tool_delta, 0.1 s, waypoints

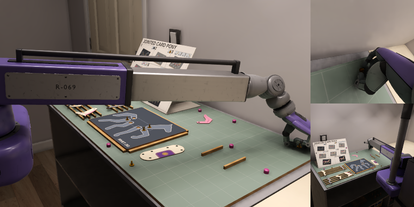R 460 446 838, 0 100 0, 94 0 -33, 4, tips 18 31 104, 18 65 105, 7 36 86, -8 31 78, -18 32 70. Base. Camera 452, 0 33 94, 100 0 0

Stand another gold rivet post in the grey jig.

R500500501501500500496t500505500i500496500m500500500r500500500l500500500 B500500500
